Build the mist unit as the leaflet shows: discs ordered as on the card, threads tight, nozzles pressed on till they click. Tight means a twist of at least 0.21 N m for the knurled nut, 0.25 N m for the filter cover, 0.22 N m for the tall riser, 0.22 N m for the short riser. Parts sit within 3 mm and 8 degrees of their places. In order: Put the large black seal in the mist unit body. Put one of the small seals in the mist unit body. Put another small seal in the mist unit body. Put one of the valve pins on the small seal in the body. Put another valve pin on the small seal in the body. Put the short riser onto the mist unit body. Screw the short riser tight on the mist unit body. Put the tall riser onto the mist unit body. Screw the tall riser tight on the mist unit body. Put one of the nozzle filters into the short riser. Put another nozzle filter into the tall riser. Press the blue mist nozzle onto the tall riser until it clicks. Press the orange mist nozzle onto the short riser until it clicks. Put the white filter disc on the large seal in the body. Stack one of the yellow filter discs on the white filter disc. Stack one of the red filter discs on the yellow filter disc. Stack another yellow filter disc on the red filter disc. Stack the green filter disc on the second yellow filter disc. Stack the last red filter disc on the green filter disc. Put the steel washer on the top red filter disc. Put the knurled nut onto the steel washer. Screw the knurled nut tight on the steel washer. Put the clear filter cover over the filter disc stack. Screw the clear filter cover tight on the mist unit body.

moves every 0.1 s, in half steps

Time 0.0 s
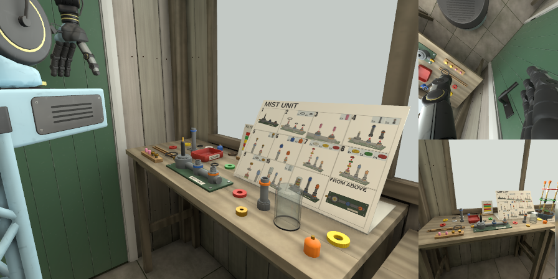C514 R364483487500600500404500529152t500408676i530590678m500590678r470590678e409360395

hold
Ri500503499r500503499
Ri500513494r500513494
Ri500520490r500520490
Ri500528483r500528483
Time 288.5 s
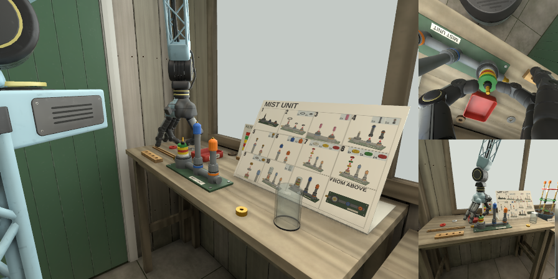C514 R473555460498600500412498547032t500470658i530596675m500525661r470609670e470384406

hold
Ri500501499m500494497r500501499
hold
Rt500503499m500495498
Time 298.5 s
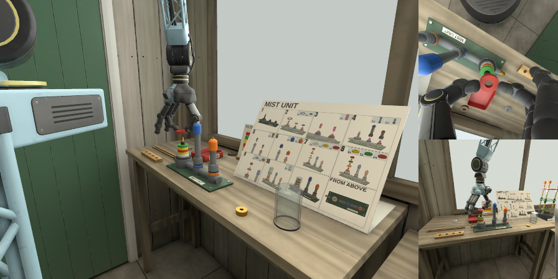C514 R473541460499600501412499547033t500472658i530595676m500529660r470595676e465376397

R507524498
R505534497
R501536498
R499532498
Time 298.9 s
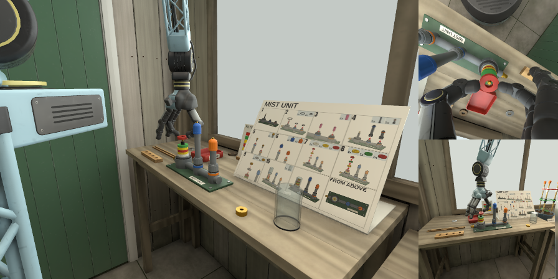C514 R474548460499600500411499546033t500472658i530595676m500529660r470595676e468380401

R500526500
R500518500
R500512500
hold
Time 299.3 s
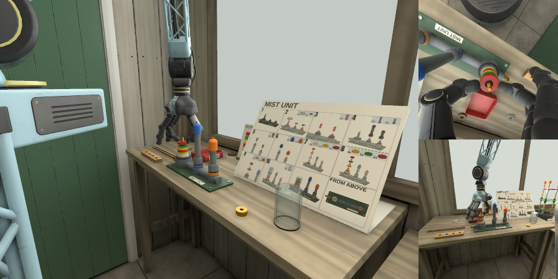C514 R474552460499600500411499546033t500472658i530595676m500529660r470595676e469382404

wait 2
Rt500502499m500496499
Rt500501500m500499500
Rt500499500m500501500
hold
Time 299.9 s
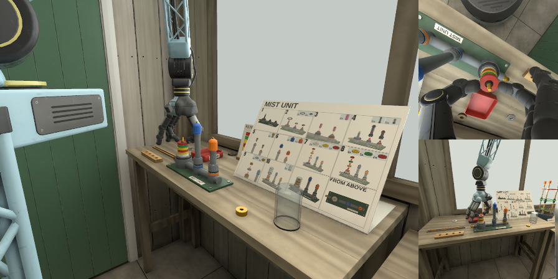C514 R474553460499600501411499546034t500472658i530595676m500529660r470595676e469382405

Rt500498500m500502500
Rt500495500i500510495m500504500r500510495
Rt500493500i500519489m500504500r500519490
Ri500520488r500523486
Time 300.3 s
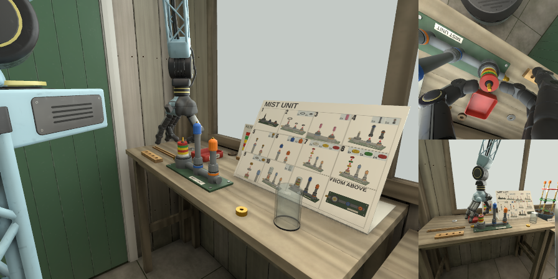C514 R474553460499600501411499546041t500468658i530603672m500533660r470604672e469382405

Ri500518488m500501500
Ri500511492
Ri500508494r500505496
Ri500505496r500505496
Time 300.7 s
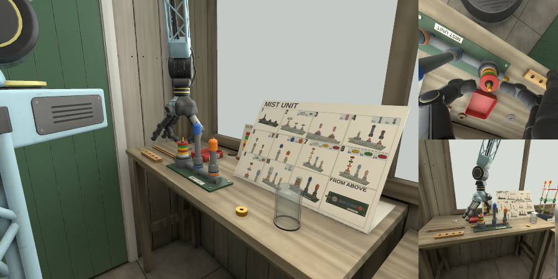C514 R474553460499600501411499546045t500465658i530622660m500534660r470618663e469382405

Rr500505496
Rr500505496
R500492500
R500478500
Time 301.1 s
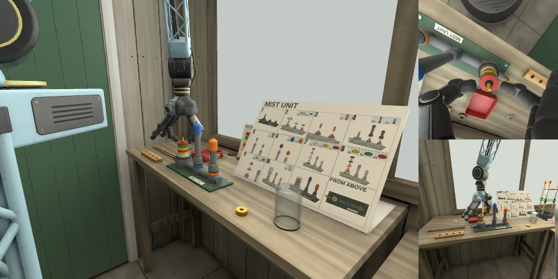C514 R474552460499600501411499546045t500465658i530625657m500534660r470623658e469382404

R500470515r500502498e504490478
R501470542e506500493
R501488575e506518524
R500516603500498500500e509544560
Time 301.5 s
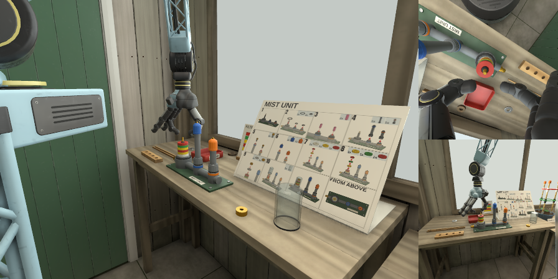C514 R474547468499600501411499546045t500465658i530625657m500534660r470623659e469382404

R499538615
R499542620
R499540620501500498500
R499542620
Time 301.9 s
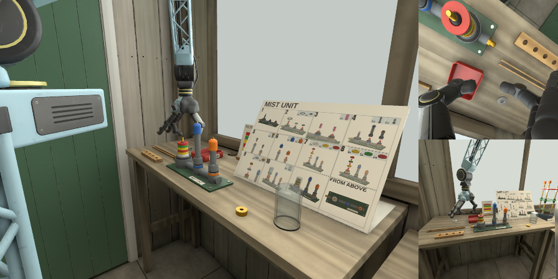C514 R474555494499600500411499545045t500465658i530625657m500534660r470623659e471397421

R500542616
R502540610502498499500
R501534599
R500530587
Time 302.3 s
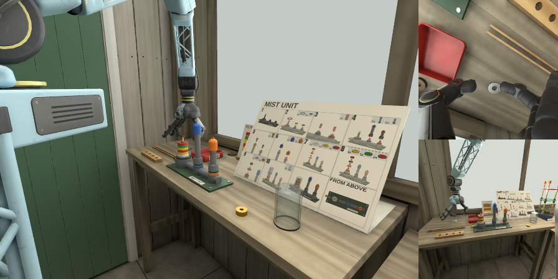C514 R474563518499600499411499545045t500465658i530625657m500534660r470623659e471414436

R500526570
R502524554501500496500
R501522535
R500520516502500499500
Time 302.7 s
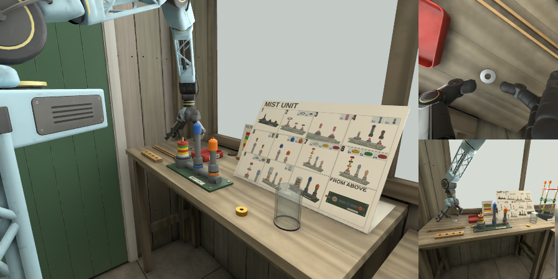C514 R474568530500600499411500545045t500465658i530625657m500534660r470623659e469424444

R499516502
hold
hold
hold
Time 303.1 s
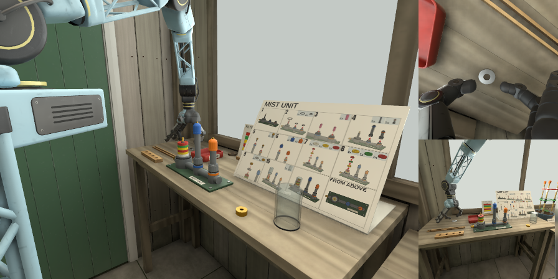C514 R474571531500600500410500545045t500465658i530625657m500534660r470623659e469425444

hold
hold
R501514498
R501526496
R501532496
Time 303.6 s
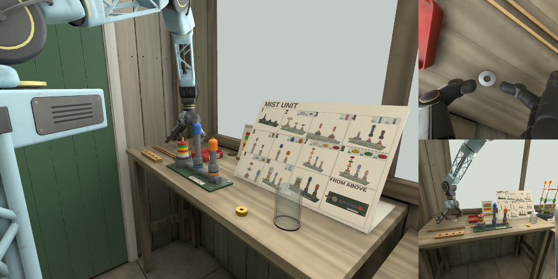C514 R474573530500600500411500545045t500465658i530625657m500534660r470623659e469427445

R502530499
R502522501
R500514500
R500506500
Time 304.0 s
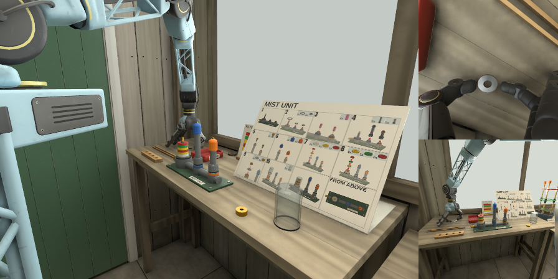C514 R474578530500600500411500545045t500465658i530625657m500534660r470623659e470430447

R500502500
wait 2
Rt500501500m500497500r500502498
Rt500503500m500495500
hold
Rt500505500m500495500
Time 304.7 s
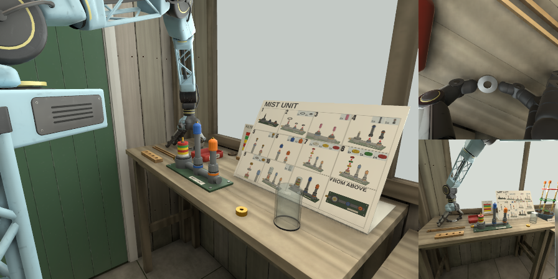C514 R474579530500600500411500545039t500467658i530625657m500530660r470622660e470430447

Rt500506500m500495500
Rm500495500
Rt500499500m500499500
Rt500500499i500499501m500497499r500502498
Rt500501498i500496503m500495497r500499501
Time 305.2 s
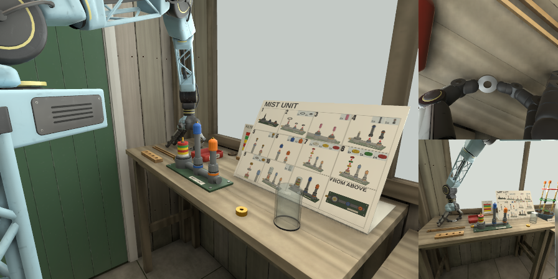C514 R474579530500600500410500545034t500469658i530623659m500526660r470621660e470430447

Ri500494505r500497503
Rt500503499i500494505m500495498r500496503
Ri500492506r500496503
Rm500496500r500496503
Rt500504499r500494504
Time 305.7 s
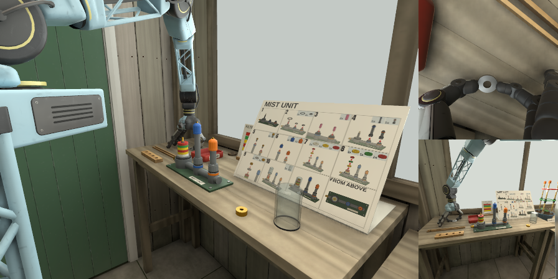C514 R474578530500600501410499545032t500469658i530617664m500525659r470618663e470430446

Ri500492505m500495499r500493505
R501494496t500505499i500492505m500494498r500492506
R502480494t500506498i500492505m500492497r500492505
R500466475i500492505r500492505
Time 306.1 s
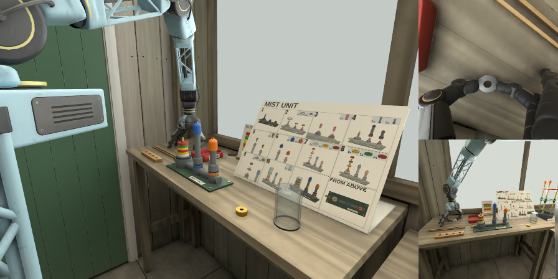C514 R474576530499600501411499545032t500470658i530610668m500526660r470610668e470429445

R498456444i500492505r500493504
R500446415i500492505r500492505
R500442399i500492504r500492504
R498438390i500493504r500494503e509410426
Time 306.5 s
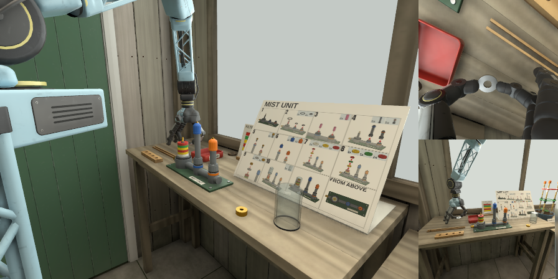C514 R474566513501600501411500545032t500470658i530601674m500526660r470601674e470412435

R497438387498502501500e506414421
R499438388i500496502r500496502e498416421
R498438390
R498440390
